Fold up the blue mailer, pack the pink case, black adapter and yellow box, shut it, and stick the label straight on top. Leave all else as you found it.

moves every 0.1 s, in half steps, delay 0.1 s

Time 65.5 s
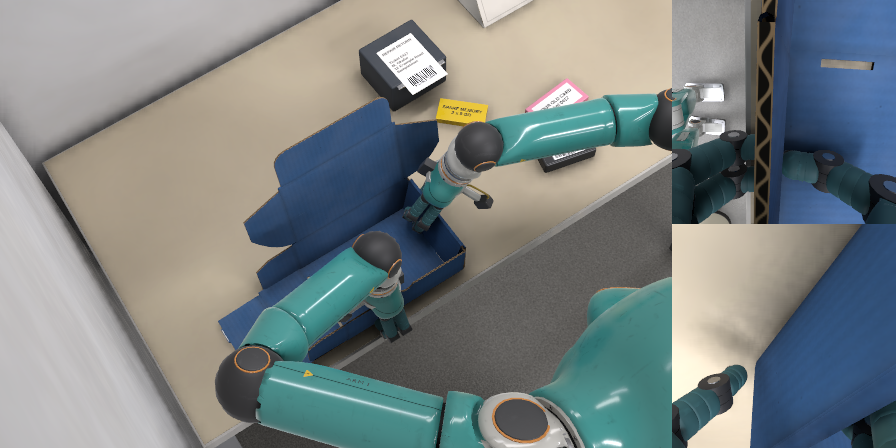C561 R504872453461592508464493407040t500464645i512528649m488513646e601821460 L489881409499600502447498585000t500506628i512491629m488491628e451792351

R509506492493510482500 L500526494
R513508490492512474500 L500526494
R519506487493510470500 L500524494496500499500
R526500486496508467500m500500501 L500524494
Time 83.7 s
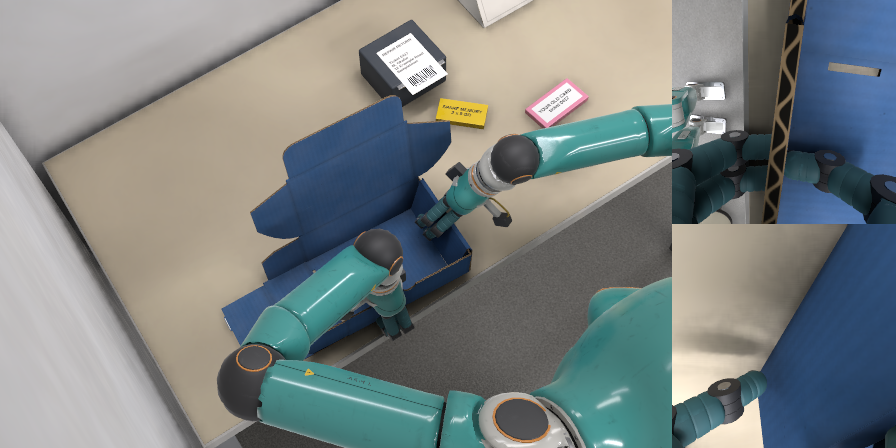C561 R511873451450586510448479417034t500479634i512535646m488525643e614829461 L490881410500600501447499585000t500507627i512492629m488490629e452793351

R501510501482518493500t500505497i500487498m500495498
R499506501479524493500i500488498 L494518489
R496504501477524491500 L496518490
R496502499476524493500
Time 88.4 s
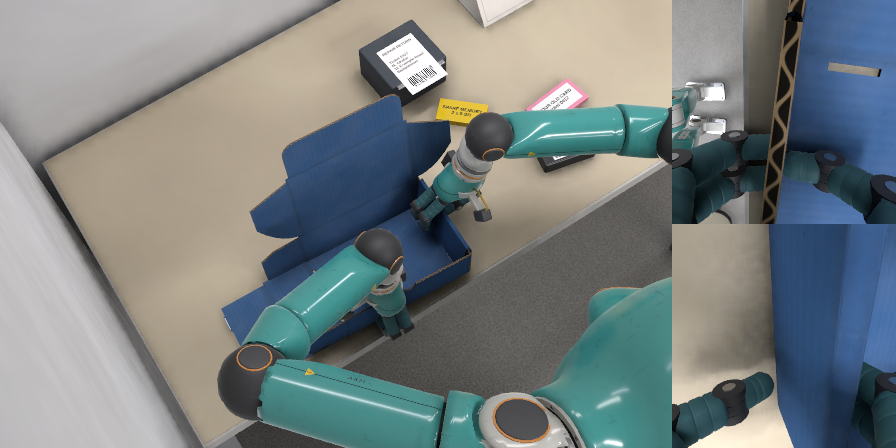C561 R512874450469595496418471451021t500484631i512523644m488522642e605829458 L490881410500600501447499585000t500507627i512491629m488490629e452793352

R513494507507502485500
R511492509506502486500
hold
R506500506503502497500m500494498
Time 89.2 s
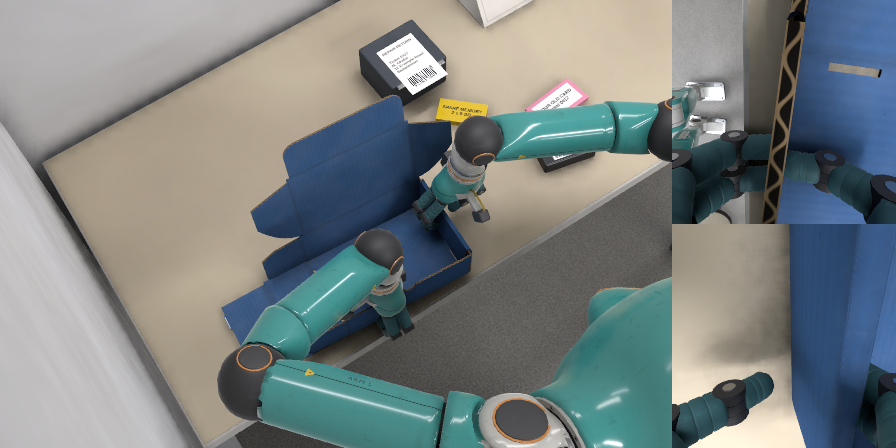C561 R515874451480598502415483451025t500484631i512526645m488526642e601825458 L490881410500600501447499585000t500507627i512491629m488490628e452793352

R503518506501502496500i500496499
hold
R504508504
hold
hold
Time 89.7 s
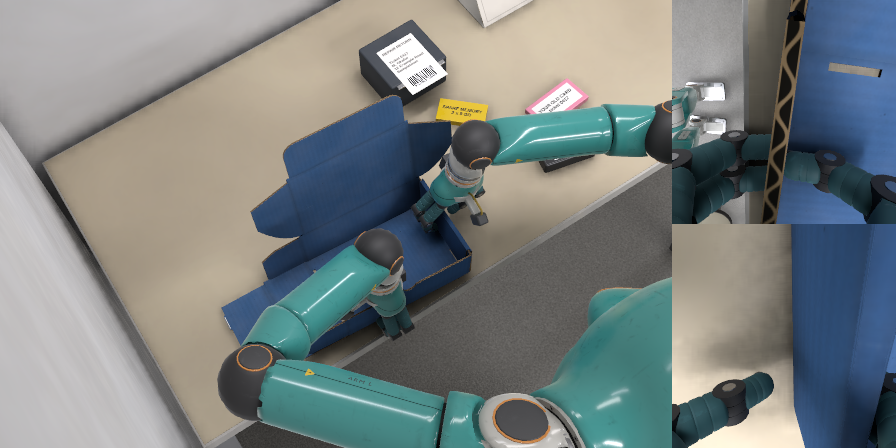C561 R515876451481598503414485451024t500484631i512526645m488526642e600826458 L490881410500600501447499585000t500507627i512491629m488490628e452793352

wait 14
R500510503
R493512498
R486506494501500496500
R479500490503500494500m500496499
R483498494503502494500
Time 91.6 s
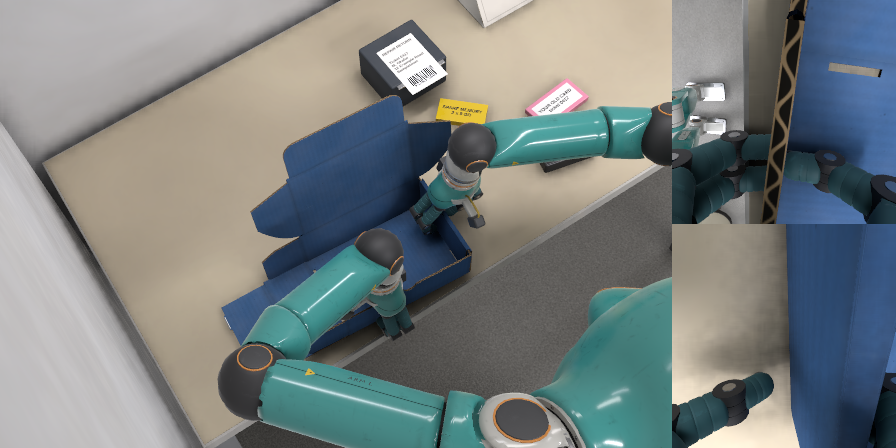C561 R513877451482598504414486451022t500484631i512523644m488523641e598826457 L490881410500600501447499585000t500507627i512491629m488490628e452793352

hold
hold
hold
hold
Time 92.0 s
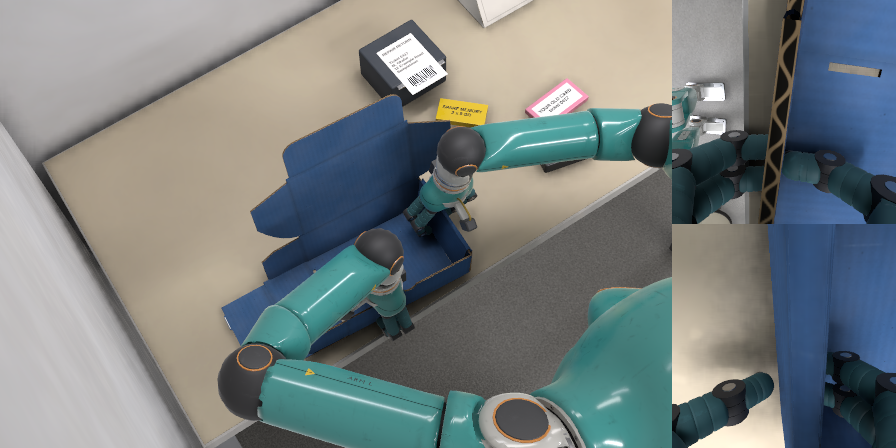C561 R511876450485599505413489452021t500484631i512523644m488522641e595825456 L490881410500600501447499585000t500507627i512491629m488490628e452793352

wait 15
R501500507501490499500
R504500513503480497500
R507500516503476497500
R507500516503476497500
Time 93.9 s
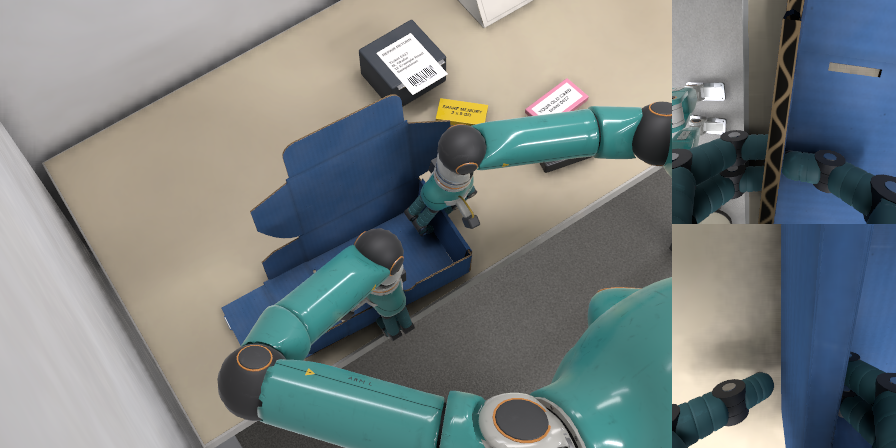C561 R512876451485599505417490445021t500484631i512523644m488522641e595824456 L490881410500600501447499585000t500507627i512491629m488490628e452793352

R507500518506476497500
R507500518506478497500
R505506514503486497500
R503514511
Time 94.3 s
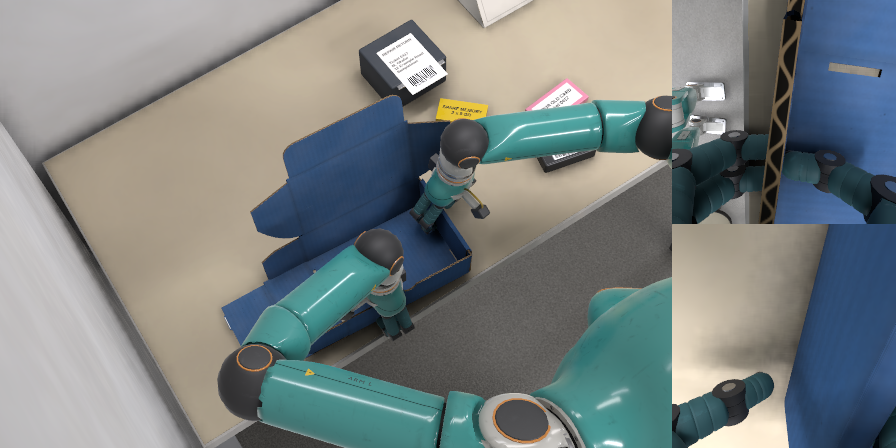C561 R513876453486599505428493431024t500484631i512528645m488523642e596822458 L490881410500600501447499585000t500507627i512491629m488490628e452793352

R503520509
R504522507
R504522507
R501522507
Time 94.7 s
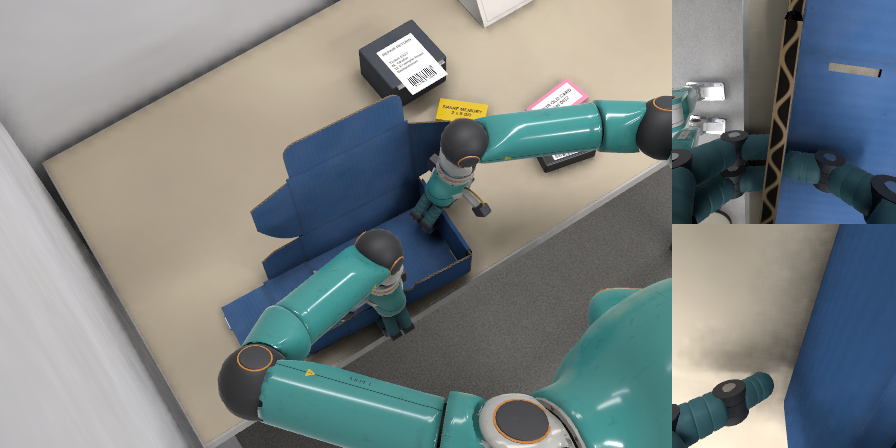C561 R513877454485599505430493429025t500484631i512529644m488523641e597822457 L490881410500600501447499585000t500507627i512491629m488490628e452793352

hold
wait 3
Rt500500499m500498499
hold
hold
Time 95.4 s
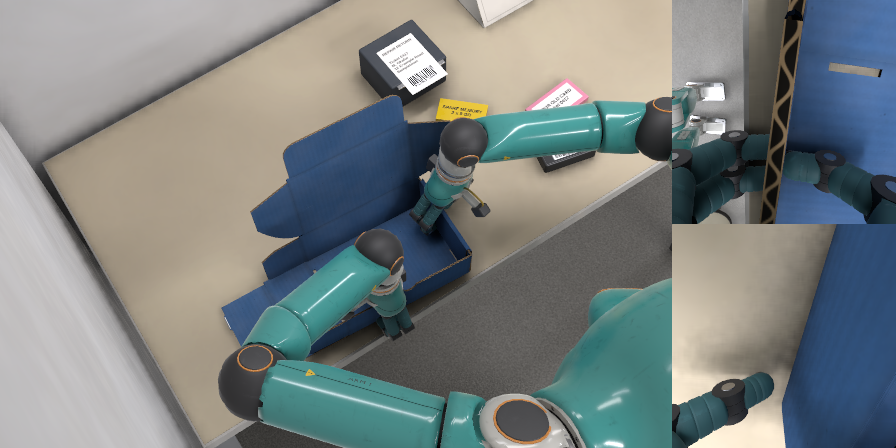C561 R513877454485599504430492429023t500485630i512528643m488522641e596823457 L490881410500600501447499585000t500507627i512491629m488490628e452793352

Rt500499500
hold
hold
Ri500494501m500498499
hold
Rt500500499m500498498
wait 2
Ri500493501
hold
Ri500493500m500498498
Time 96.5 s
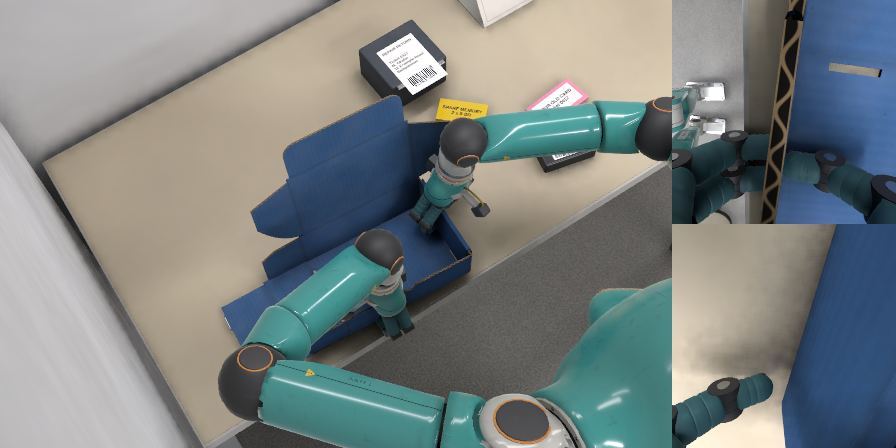C561 R513877454485599504430492429024t500484629i512528643m488522640e596823457 L490881410500600501447499585000t500507627i512491629m488490628e452793352

Rt500506495i500489493m500491490
Rt500511491i500484480m500487484
R506516509t500514491i500480480m500484485
Rt500509496i500483485
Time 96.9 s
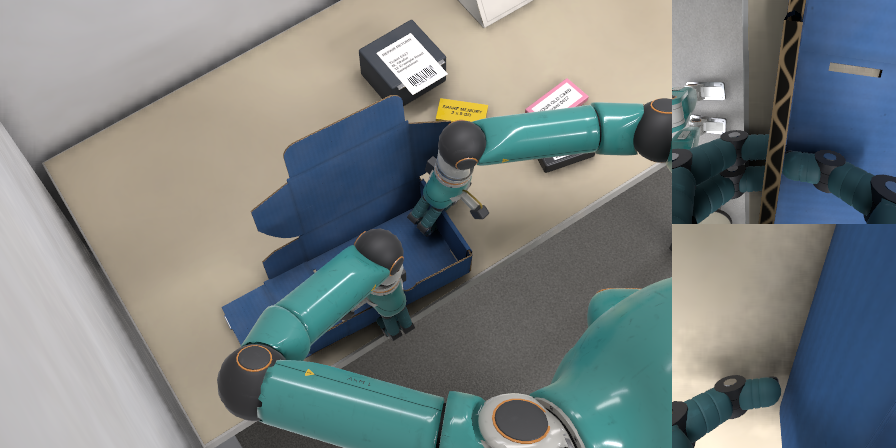C561 R512879453486599504430493429011t500491623i512523634m488517631e596823457 L490881410500600501447499585000t500507627i512491629m488489628e452793352

Rt500508500i500483491m500487494
hold
Rm500485493
Rt500506497i500481490
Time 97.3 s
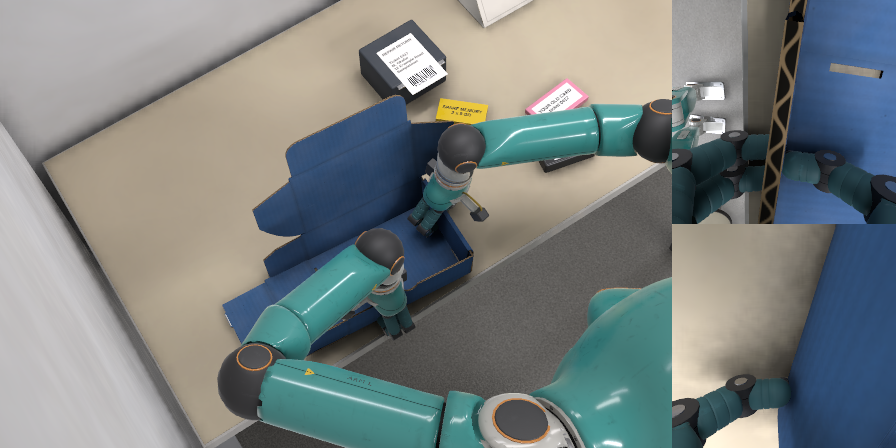C561 R512879453486599505430494429007t500496623i512523633m488517630e596823457 L490881410500600501447499585000t500507627i512491629m488489628e452793352

R506502511500500500500
hold
Ri500482490m500485492 Lt500488493i500511495m500511495
R504502507499502501500t500503499i500484492m500487494 L496512490t500494497i500505498m500505498
R503502506497506506500t500502500i500486493m500489495 L496500490t500501500i500500501m500500501
R500502503494508508500t500501501i500487494 L496496490t500502500i500498500m500498500
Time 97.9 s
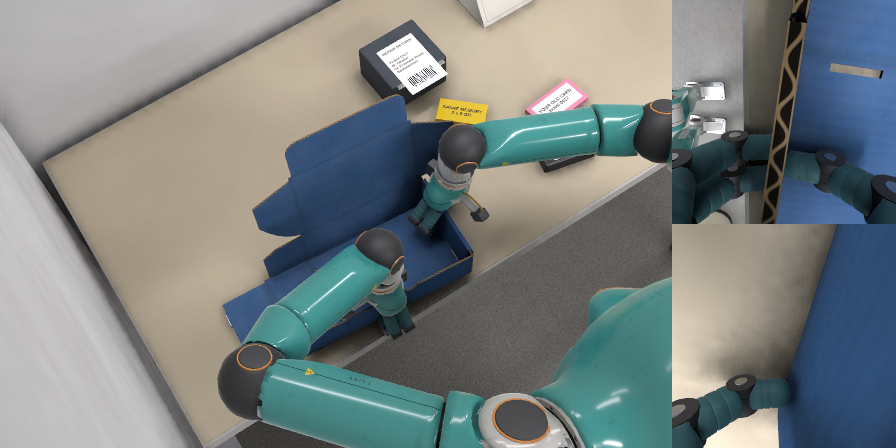C561 R512879453486599506430494429007t500496624i512523633m488517631e596824457 L490881410500600501447499585000t500507627i512492629m488490629e452793352

R500502500494506508500t500501500i500489494m500491495 L496496493t500503499i500496500m500497500
R497502491496506510500i500492496m500493497 Lt500504500i500496500m500495500
R496504490496506510500i500495497m500495497 Lt500511501i500490500m500490500
R496504493496504507500 L514486509501496499500t500519503i500483501m500482501
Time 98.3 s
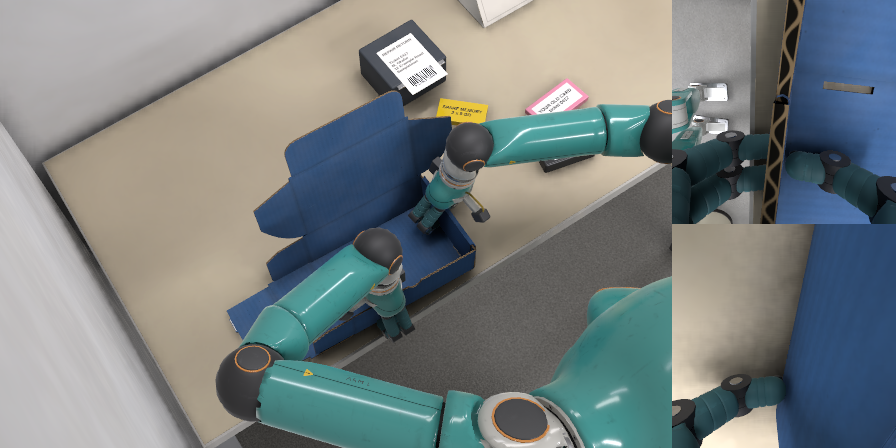C561 R512879453480598504426487434007t500492626i512519631m488514630e599826457 L490880409500600500446500584006t500510627i512488629m488487629e451793351

Rt500503498i500497498 L534464517506494497500t500518502i500480501
Rt500501499i500499499m500497498 L552448528510490496500i500487501m500491501
L562442532511486494500i500495500e510478527
Rt500503499i500499500m500496498 L565446535511482494500e512480533
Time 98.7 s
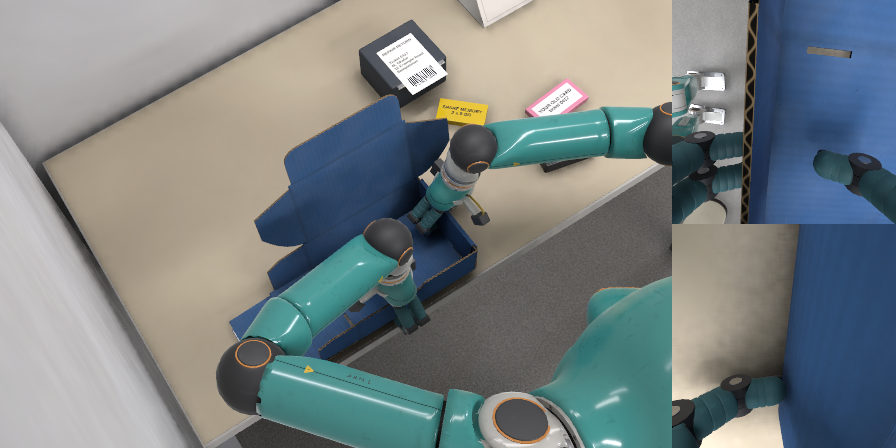C561 R511880452477597503426484435007t500492625i512518631m488515630e600827457 L496873413502600504442498582042t500529629i512470630m488471630e452790353

Rt500503499 L569452539511476492500e515486538
L572462539513472490500
L572468539513468490500
Ri500499500 L570470540510466490500
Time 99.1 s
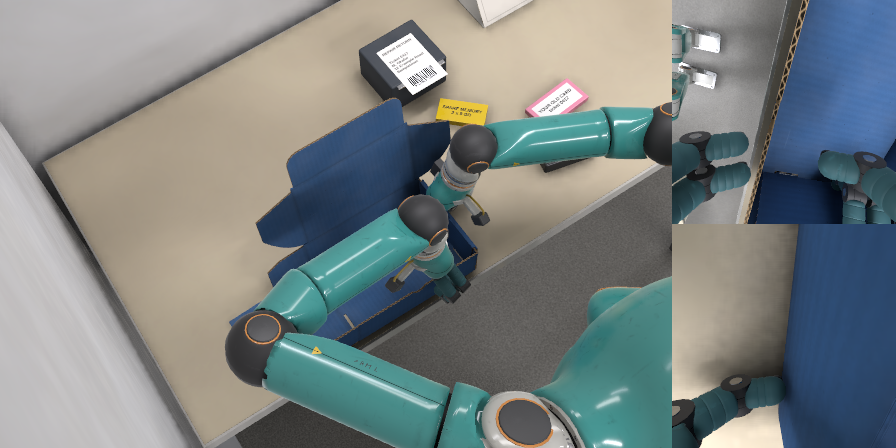C561 R511880452477597503426484435007t500492626i512519631m488515631e600827457 L509863420505599512431495572045t500531629i512469630m488470630e455787361

L567476538509468492500
L558488533507478493500
L545504523504490496500
L525508514
